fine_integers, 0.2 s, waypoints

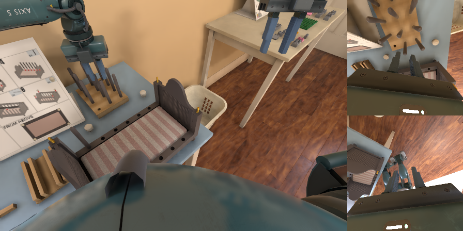R 409 -327 300, -24 6 -97, -25 -97 0, 35. L 583 140 160, 0 1 -100, 3 -100 -1, 26. Base. Head -12 52. Camera 103 -16 503, 60 -13 -79, -21 -98 0
40865,-32724,29967,-30586,3891,3892,3469,58258,13992,16012,-31337,-532,-72,2590,0,0,0,-2112,9088

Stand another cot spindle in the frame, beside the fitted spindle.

40872,-32721,29961,-30588,3897,3871,3469,58382,14077,13207,-31416,-532,-16,2590,-8,3,2,-2109,9081
